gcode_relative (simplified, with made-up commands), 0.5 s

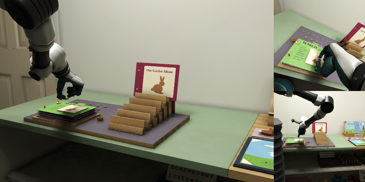R 289 -373 107, 10 24 -97, 91 -41 0, 5, tips 18 31 107, 19 59 108, 7 44 68, -10 41 61, -21 40 55. Base. Camera -764 -885 400, 95 21 -23, 21 -98 -1

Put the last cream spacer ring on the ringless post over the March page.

G91 G1 X0.6 Y0.1 Z-0.4 A0.0 B0.0 C0.0 S1.1
M100 (thumb) -0.8 0.7 -1.0
M100 (base) 26.6 88.5 -0.1
